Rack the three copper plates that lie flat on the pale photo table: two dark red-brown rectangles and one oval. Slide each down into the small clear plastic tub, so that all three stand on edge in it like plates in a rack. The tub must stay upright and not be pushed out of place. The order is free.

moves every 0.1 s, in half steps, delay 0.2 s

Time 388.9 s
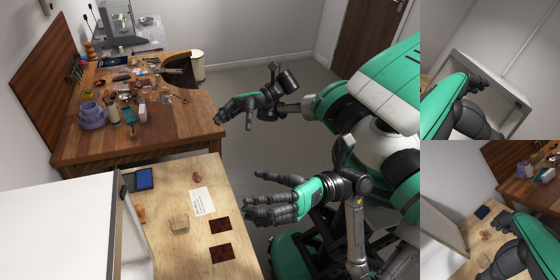C541 R513628413452543423419511557096t515488623i521606624m504606625r487607622l472604602e558671490 L521609335405510529531532590096t515512623i521394624m504394625r487393622l472396602e593688306

hold
R500492500e491522465 L502494499e498502513
R502482499e487544412 L503482501e496504539
R504470499e495528411 L503468501e496496560
R504456499e505492444 L503454501e500484567
R503444501501500502500e506466467 L504444501e500470565
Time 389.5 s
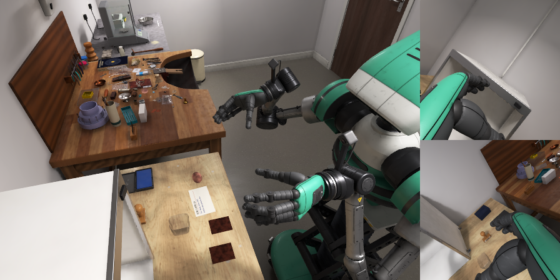C541 R514624413453543423418512557096t515488623i521606624m504606625r487607622l472604602e556676477 L521606335405510530531531590096t515512623i521394624m504394625r487393622l472396602e592688313

R503442501e506460473 L503442503e500464559
R500450500e508460479 L501450502e503464549
R497456499e510462484 L498456501500500500500e509464541
R497456499e510462484 L497456499e508464537
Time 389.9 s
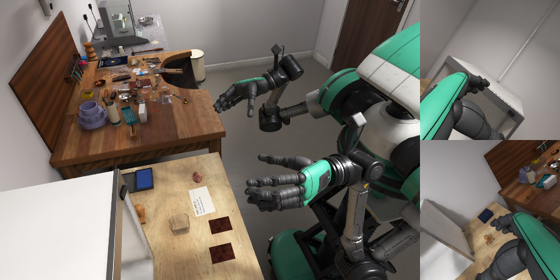C541 R514612414452542423418511557096t515488623i521606624m504606625r487607622l472604602e557668471 L522593335405510530531532590096t515512623i521394624m504394625r487393622l472396602e592680325

R500456500e510464484 L499456498e508462537
R500458500e509464482 L500456500e508462537
R500458500e509466482 L499458503e508462537
R500460500e511466482 L498462501e510464537
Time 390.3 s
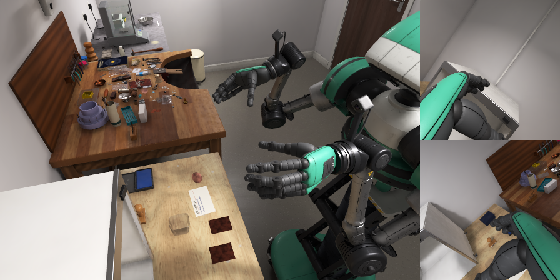C541 R514603413452542423418511557096t515488623i521606624m504606625r487607622l472604602e559660468 L522584335405510530531532590096t515512623i521394624m504394625r487393622l472396602e593672333

R500462500e510468478 L497462499e509462543
R497466499e513472475 L499466498e513464546
R497476499e519482475 L500476500e519472548
Re516494476 Le516484543
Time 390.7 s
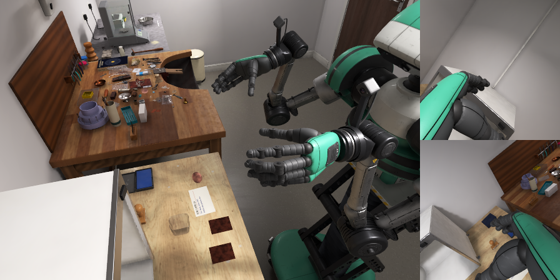C541 R514596413452542423418511557096t515488623i521606624m504606625r487607622l472604602e561654463 L521577335405510530531532590096t515512623i521394624m504394625r487393622l472396602e595664341

R500498500499502498500
R500502500 L498502501
R500496500500500500500
hold
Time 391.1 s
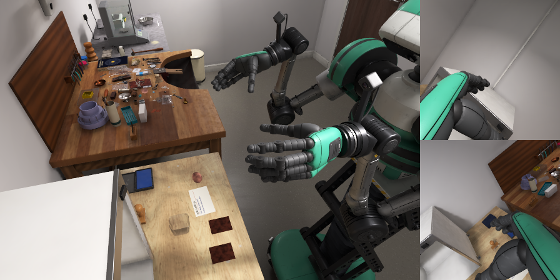C541 R514595414452543423419512557096t515488623i521606624m504606625r487607622l472604602e563653461 L521576335405510529531532590096t515512623i521394624m504394625r487393622l472396602e597663347

hold
Rt517509502i501507497m500503500r500501500
R500498500t548539497i502520490m500516497r499508497l499502499
Rt559569479i504529482m500529491r498521491l496506496
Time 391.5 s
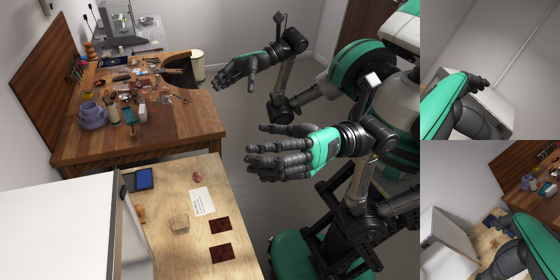C541 R514595413452543423419512557096t526493625i522609623m504609625r487608621l472604602e563653461 L521576335405510529531532590096t515512623i521394624m504394625r487393622l472396602e597663347

Rt536587459i505530476m500537482r497525486l492512490
Rt497577456m501529481r496526482l491514488
Rt480547472l492513487
Rt484520489i500503496r499506495l496505494
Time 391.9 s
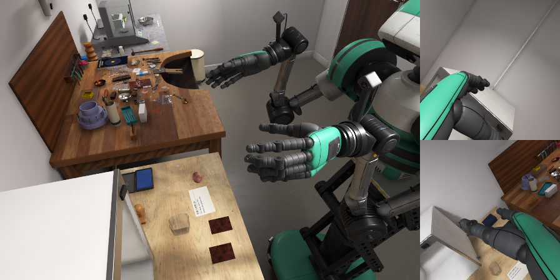C541 R513595413452543423419512557040t571590582i526639602m504650606r483639604l463617593e563653461 L521576335405510529531532590096t515512623i521394624m504394625r487393622l472396602e597662347

Rt491506498i501498502m500492507r500498501l498502497
Rt493494509i502492508m500451524r501471517l500492507
Rt488487515i503483513m500403504r505420511l506456515
Rt480481515i502477514m501403455r507403469l514424493
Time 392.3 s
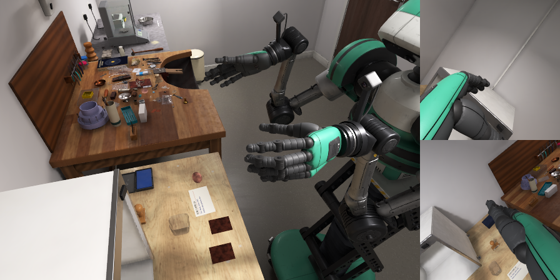C541 R513595413452543423419512557014t556597583i528633608m505619624r484622614l462613596e563653461 L521576335405510529531532590096t515512623i521394624m504394625r487393622l472396602e597662347

Rt479484508m501444438r505433443l516432457
Rt486492502r502479450l515469450
Rt495497499i500498500l505496474
Rt499498501i500501499m500500496l500500493
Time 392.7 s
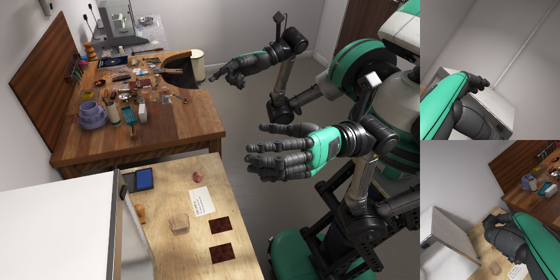C541 R513595413452543423419512557000t534580594i529609623m505540568r490537566l479536564e563653461 L521576335405510529531532590096t515512623i521394624m504394625r487393622l472396602e597662347

R501502502i500502499r500500498l500500498 L501498497
R500514506505494503500i500503498r500500498l500500498 L503488489e491492478
R495530512511486507500t500499500l500500498 L505476477e482482451
R493548519516478510500i501504498l500501499 L509464463e475472426
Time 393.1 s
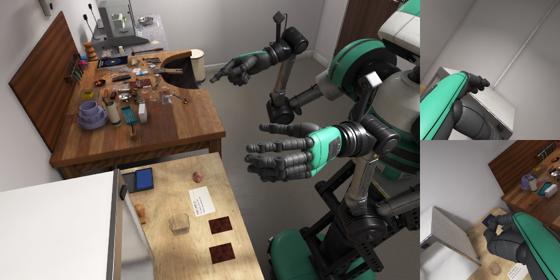C541 R513597414454544423417509555000t533579595i528606624m505540564r490537559l478537556e564654462 L521574333405510529531532590096t515512623i521394624m504394625r487393622l472396602e596662345

R491560526518474511500i501504498l500501499 L512456452e474464410
R490566528521472512500e573546538 L513452448e477456402
R488564529521472514500 L512450446e486450402
R486564530521472514500 L512450446e493448406
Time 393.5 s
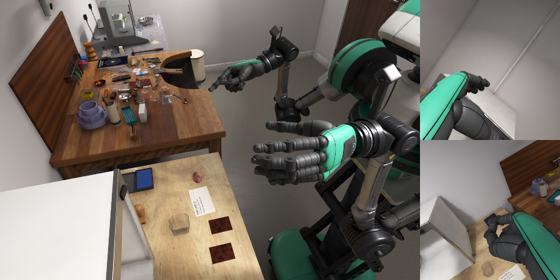C541 R512607418463550422409498541000t533578594i528606624m505540564r490537559l478537555e577663470 L523567325405510530531532590096t515512623i521394624m504394625r487393622l472396602e591655328

R486564530523472514500 L512450446e494450427
R484564528523472514500 L513450448e489454453
R482562529521470512500 L512452452
R482562531521470512500 L510458457
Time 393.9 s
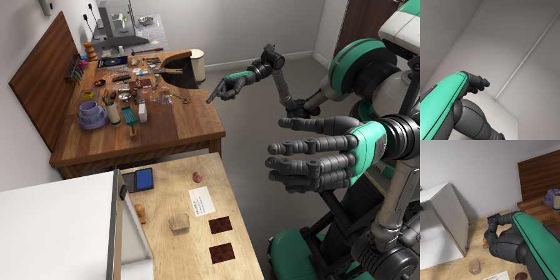C541 R509621424474560424403483520000t533578594i528606624m505540564r490537559l478538555e589667477 L526557314405510530531532590096t515512623i521394624m504394625r487393622l472396602e589645313

R482560529521472514500 L508464464
R479560528523472514500 L506474473
R479560528523472514500 L507482481
R479558528523470514500 L503490491
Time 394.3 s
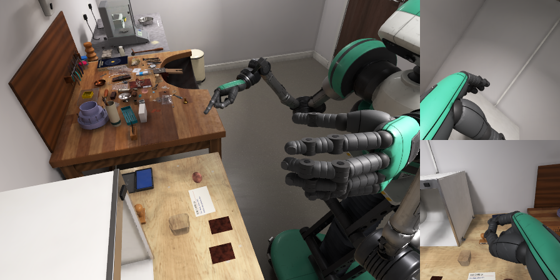C541 R506634430484569430404473496000t533578594i528606624m505540564r490537559l478538555e595667483 L527549307405510530531532589096t515512623i521394624m504394625r487393622l472396602e587638309

R477558528523470514500
R477556526523472514500
R476556524521472512500
R476554524521472512500 L500500500
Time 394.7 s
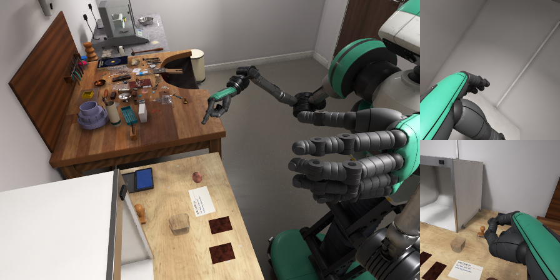C541 R502646436491579439410467471000t533578594i528606624m505540564r490537559l478538555e595665488 L528548305405510529531532590096t515512623i521394624m504394625r487393622l472396602e586637309

R474554525523470514500e478488505
R474554523523470514500
R475554520523470514500
R473554521523472514500
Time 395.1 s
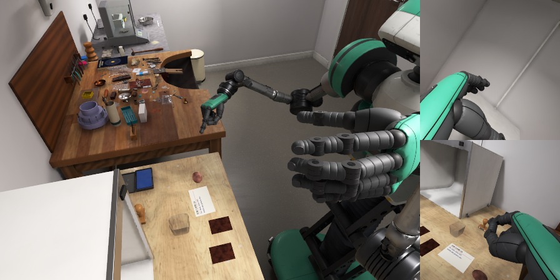C541 R496658442495587451422466448000t533578594i528606624m505540564r490537559l478538555e591662489 L528548305405510529531532590096t515512623i521394624m504394625r487393622l472396602e586638309

R473554521523472514500
R472554517521472514500
R474556517523470514500
R474560517523470514500
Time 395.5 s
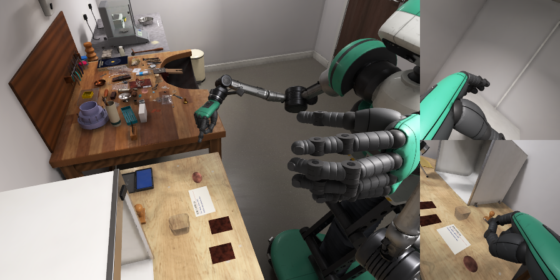C541 R490671447495594466440470426000t533578594i528606624m505540564r490537559l478538555e585658489 L528548306405510529531532590096t515512623i521394624m504394625r487393622l472396602e586638309

R473564515521472514500
R476574512518476511500
R482580508516482510500
R491576505510490505500
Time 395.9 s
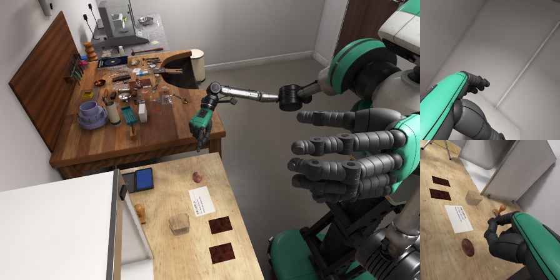C541 R485686450493597478457477412000t533578594i528606624m505540564r490537559l478538555e578655487 L528548305405510529531532590096t515512623i521394624m504394625r487393622l472396602e586637309

R498564501
R500546500
R500532500501500502500
R500516500
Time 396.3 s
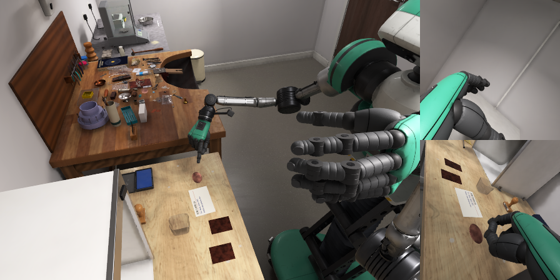C541 R484697451492598481460479411000t533578594i528606624m505540564r490537559l478538555e577656484 L528548305405510529531532590096t515512623i521394624m504394625r487393622l472396602e586637309

hold
hold
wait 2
R496516493
R489532485
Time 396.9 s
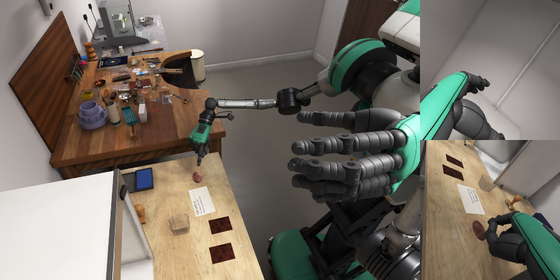C541 R484699451491598481460479411000t533578594i528606624m505540564r490537559l478538555e577657483 L528548305405510529531532590096t515512623i521394624m504394625r487393622l472396602e586637309

R485544480
R484544482
R489542485
R493534492
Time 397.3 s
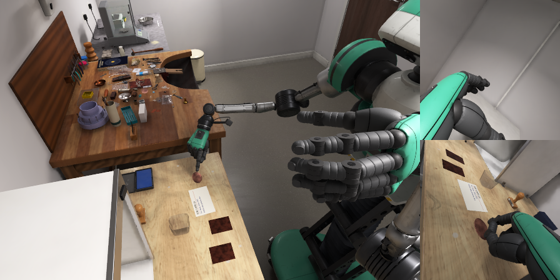C541 R481709447492598481460479411000t533578594i528606624m505540564r490537559l478538555e574657479 L528548305405510529531532590096t515512623i521394624m504394625r487393622l472396602e586638309

R497526497
R500522500
R500518500
R502516499i500503498
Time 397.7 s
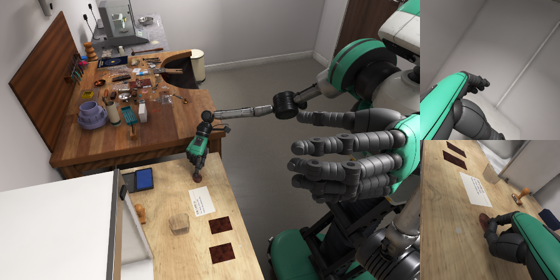C541 R480713446491598481460479411000t533578594i528607624m505540564r490537559l478538555e572657476 L528548305405510529531532590096t515512623i521394624m504394625r487393622l472396602e586637309

R502514499i500503498
Ri500503497
hold
Ri501499498
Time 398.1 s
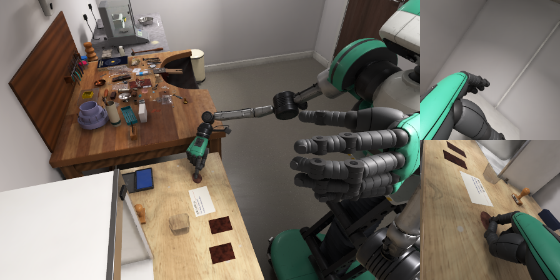C541 R480714446491597479461477411000t533578594i529613621m505540564r490537559l478538555e572657475 L528548305405510529531532590096t515512623i521394624m504394625r487393622l472396602e586638309

Ri500497499
R507508502504504499500i500498499
R513510502504508499500i500497500
R522510504502514499500i500496501
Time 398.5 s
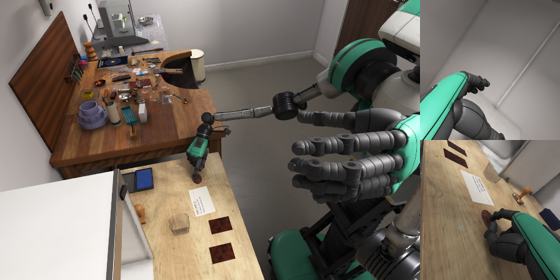C541 R480715446491598480459478411000t533578594i529615617m505540564r490537559l478538555e572657475 L528548305405510529531532590096t515512623i521394624m504394625r487393622l472396602e586638309

R528508504502520499500i501494503
R539508502501524497500i501493503
R545508503501528497500i501492504
R551508501503532497500i500491504
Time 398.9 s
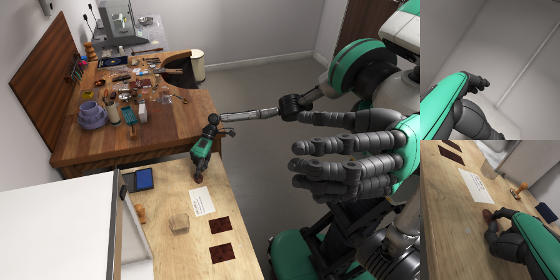C541 R486716447488598481446478419000t533578594i529616617m505540564r490537559l478538555e583663479 L528548305405510530531532590096t515512623i521394624m504394625r487393622l472396602e586638309

R552508500504536499500i500491505
R554510500504538499500i499490505
R554510498503538497500i499489505
R555508495503536497500i499488505
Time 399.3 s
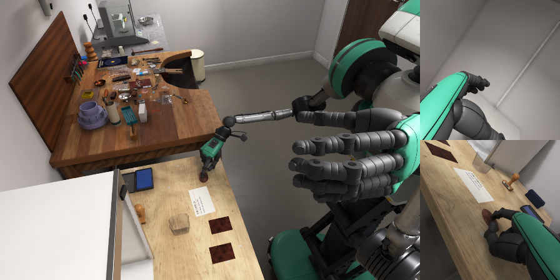C541 R496716446483597485427477435000t533578594i530617618m505540564r490537559l478538555e600668484 L528548305405510530531532590096t515512623i521394624m504394625r487393622l472396602e586638309

R553510494503536497500
R552510492503536497500i500488505
R550510493503536495500i499487505
R550510493503538495500i499487505
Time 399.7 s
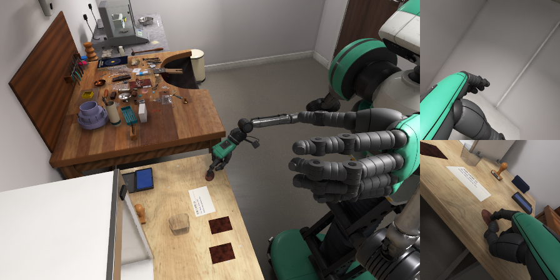C541 R506715445479597489413477456000t533578594i530615619m505540564r490537559l478538555e616672481 L528548305405510529531532590096t515512623i521394624m504394625r487393622l472396602e586638309

R548510493503538495500i499487505e565516440
R546510492505538494500i499486506e558508446
R543510491505536494500i498486506e550504453
R537510492503530495500i497483506e540500462
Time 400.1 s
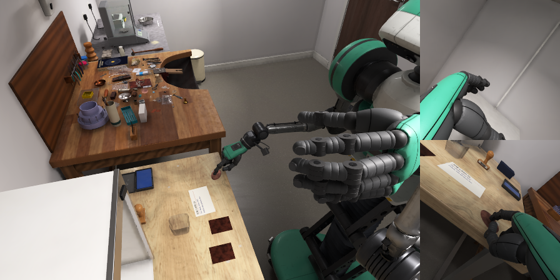C541 R514715443477597495405477480000t533578594i530613620m505540564r490537559l478538555e629675469 L528548305405510529531532590096t515512623i521394624m504394625r487393622l472396602e586638309

R530510495502526493500i497483506e529500472
R522510497502520493500e517498482
R516510499502514493500i498485504e511500488
R511512501i498483504e505500494
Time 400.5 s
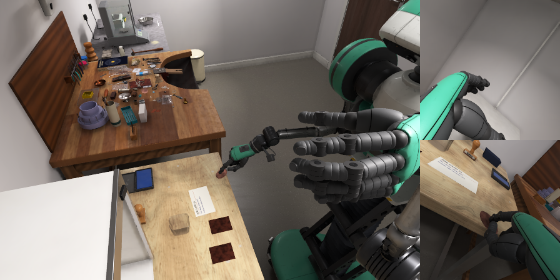C541 R519715442476597498403476495000t533578594i529610622m505540564r490537559l478538555e636675463 L528548305405510529531532590096t515512623i521394624m504394625r487393622l472396602e586637309

Re497502499
Ri498488503
hold
hold
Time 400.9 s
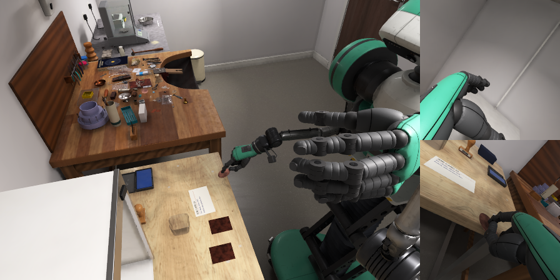C541 R520714441476597498403476498000t533578594i528606623m505540564r490537559l478538555e637675463 L528548305405510529531532590096t515512623i521394624m504394625r487393622l472396602e586638309

R503512501i498490502e492500509
R501510502e488500514
Ri499491502e489500512
Ri500493502
R503512501i500494501
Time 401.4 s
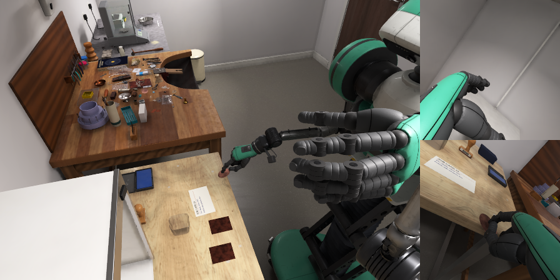C541 R519714441477597498403477498000t533578594i528605623m505540564r490537559l478538555e636675464 L528548305405510529531532590096t515512623i521394624m504394625r487393622l472396602e586637309

Ri499495501
Ri499496501
R499510503i500497501e490500509
R496508501i500497501e488500514
Ri500498501e489500512
Ri500499501
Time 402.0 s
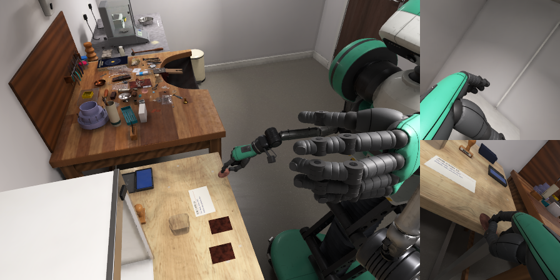C541 R519714441477597499403477498000t533578594i528606622m505540564r490537559l478538555e635675466 L528548305405510529531532590096t515512623i521394624m504394625r487393622l472396602e586637309

hold
Ri500497501
hold
hold
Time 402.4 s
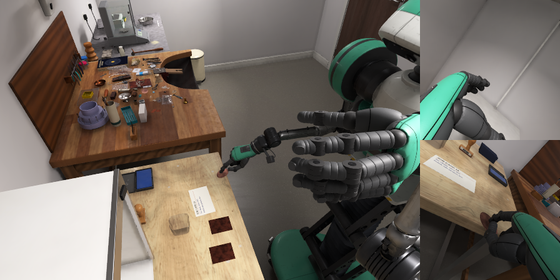C541 R519714441478597499403478498000t533578594i529609621m505540564r490537559l478538555e635675467 L528548305405510529531532590096t515512623i521394624m504394625r487393622l472396602e586637309

R505508503i500496502e499498509
R507508502e498496520
R494498502i500496502e483498526
R480486498e468502518
R480478483i500497501e470506503
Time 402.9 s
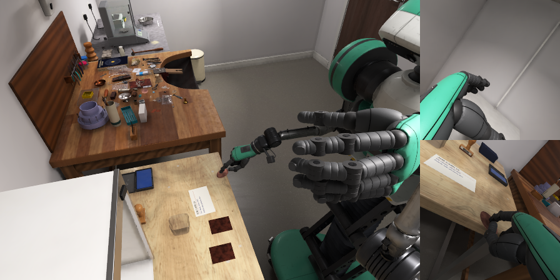C541 R519714441478597499403478498000t533578594i529611621m505540564r490537559l478538555e634674470 L528548305405510529531532590096t515512623i521394624m504394625r487393622l472396602e586638309

R489474466i500498501e476506497
R497472444502494499500i500502499e475504500
R499472429502488499500i500503498e468504500
R496478415500480500500e464506492
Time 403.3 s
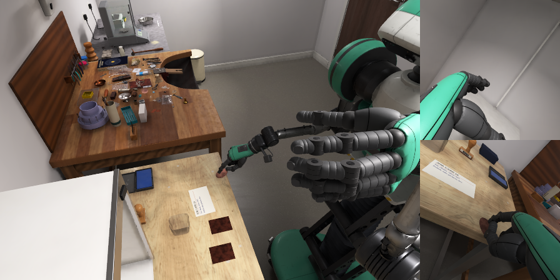C541 R516710435479598499402479497000t533578594i529607623m505540564r490537559l478538555e628675470 L527548306405510529531532590096t515512623i521394624m504394625r487393622l472396602e586637309

R494488408500474500500i500502499e460508485
R492494402500470500500e457508482
R491496400498468501500e452506482
R490496401498468501500e450502480
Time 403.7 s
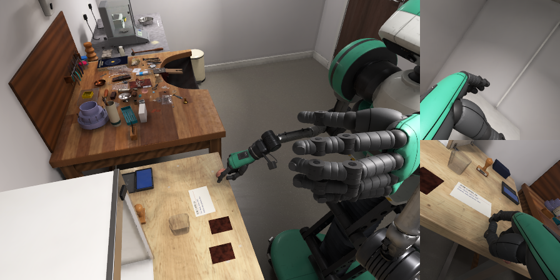C541 R515707416480598497404479480000t533578594i529610621m505540564r490537559l478538555e620677467 L528548306405510529531532590096t515512623i521394624m504394625r487393622l472396602e586637309

R491498404498470501500
R491498413498472501500
R493502425497474499500
R492508442500480500500
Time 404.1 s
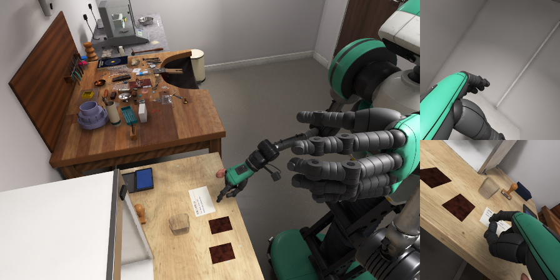C541 R513706399481598493410479462000t533578594i529610621m505540564r490537559l478538555e610677463 L528548305405510529531532590096t515512623i521394624m504394625r487393622l472396602e586637309

R494514460500488500500e471496494
R498518480498494501500e483498505
R501516496
R502510499
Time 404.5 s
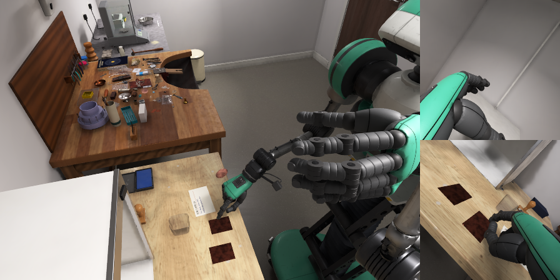C541 R512708388482598490415480451000t533578594i529610621m505540564r490537559l478538555e603676461 L528548305405510529531532590096t515512623i521394624m504394625r487393622l472396602e586637309

R500502500500500500500
R500500500
hold
hold
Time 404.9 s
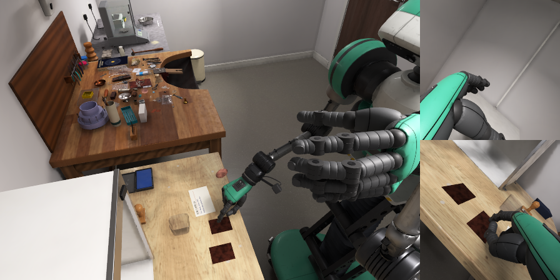C541 R512710387482598490415479451000t533578594i529610621m505540564r490537559l478538555e604676461 L528548305405510529531532590096t515512623i521394624m504394625r487393622l472396602e586637309

R504508501500498500500
R510518499
R508522499500498500500
R504520499
R500516500
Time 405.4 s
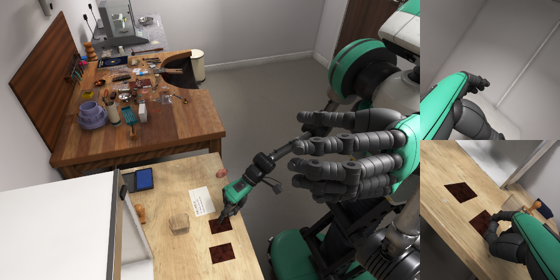C541 R513713387482598490416479450000t533578594i529610621m505540564r490537559l478538555e605676461 L528548305405510529531532590096t515512623i521394624m504394625r487393622l472396602e586637309

R500512500
hold
hold
Ri500498501
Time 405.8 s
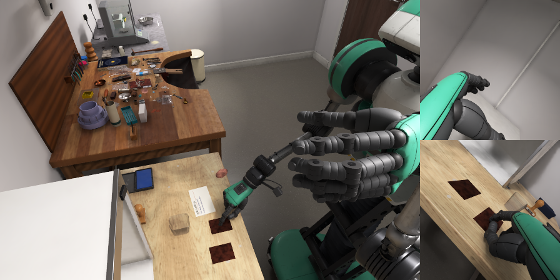C541 R513715387481598489416478450000t533578594i529611621m505540564r490537559l478538555e605677462 L528548306405510529531532590096t515512623i521394624m504394625r487393622l472396602e586637309

R500506500
Ri500497501
R505510503
R508512506501498497500i500497501
R514512510i500496502
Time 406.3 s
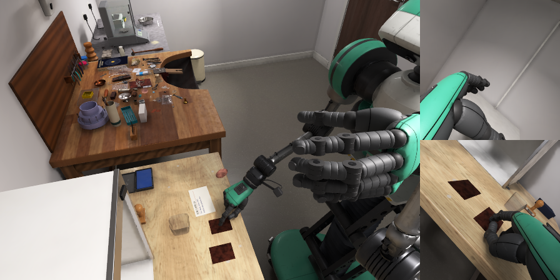C541 R513715387481597488416478450000t533578594i529613620m505540564r490537559l478538555e605677462 L528548306405510529531532590096t515512623i521394624m504394625r487393622l472396602e586638309

R517510514503496497500i500495502
R524510516503494497500i500493503
R528510521503492497500
R529510526503492497500i500491504
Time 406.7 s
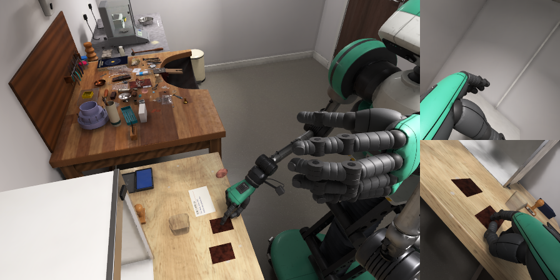C541 R517716390481597488418477447000t533578594i529616619m505540564r490537559l478538555e607676465 L528548305405510529531532590096t515512623i521394624m504394625r487393622l472396602e586638309

R527508531503492497500
R522508537503490497500i500490504
R518508543503490497500i499487505
R510506545503490495500i498486505
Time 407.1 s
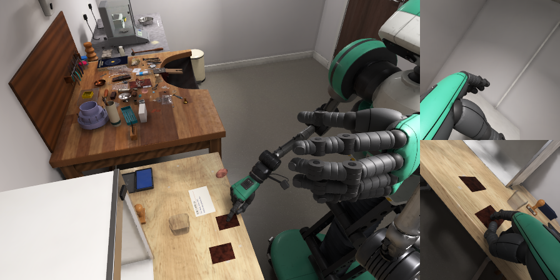C541 R521716394481597487421477443000t533578594i530616619m505540564r490537559l478538555e610675473 L528548305405510529531532590096t515512623i521394624m504394625r487393622l472396602e586638309

R506508546503492495500
R502508547503492497500i497486505
R501510548503492497500i497486505
R499510549503492497500i497485505
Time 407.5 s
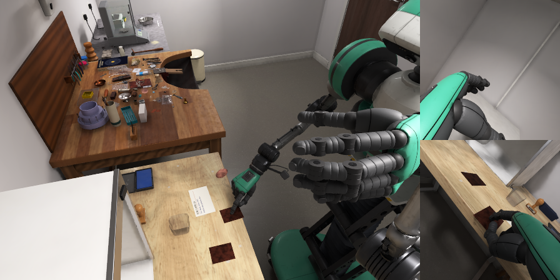C541 R523715404482597485425477438000t533578594i530613620m505540564r490537559l478538555e610670483 L528548305405510529531532590096t515512623i521394624m504394625r487393622l472396602e586638309

R497510551505492496500i497485505
R497510549505492496500
R498512547505494494500i496486504
R499512542505494494500
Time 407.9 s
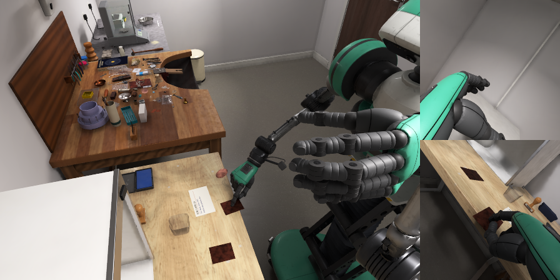C541 R522715412483597484429476433000t533578594i530610622m505540564r490537559l478538555e608664493 L528548305405510529531532590096t515512623i521394624m504394625r487393622l472396602e586638309

R499512536505494496500
R500512527
R502510518
R496500501
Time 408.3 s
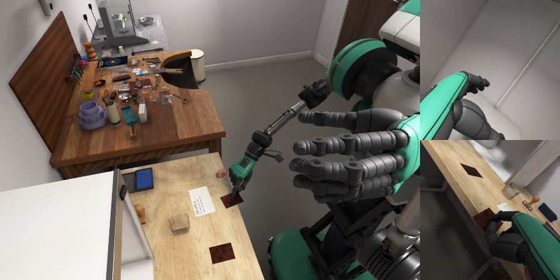C541 R522715418483597483432476431000t533578594i529609622m505540564r490537559l478538555e606659499 L528548305405510529531532590096t515512623i521394624m504394625r487393622l472396602e586638309

R489488487
R487478473i498490503
R488472462i498493502
R486470442502502499500i500504499
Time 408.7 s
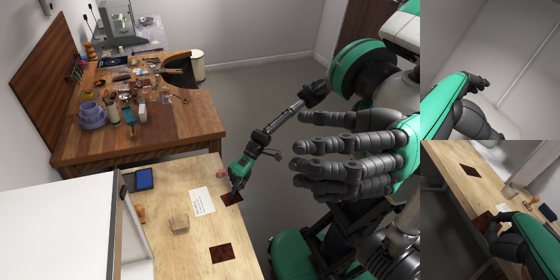C541 R520712415485598485431479431000t533578594i527598625m505540564r490537559l478538555e604660497 L528548306405510529531532590096t515512623i521394624m504394625r487393622l472396602e586638309

R484470423500506500500i502509498
R482478409500510500500i502510497
R481486401500514500500i502507497
R481492393500516500500i501504498
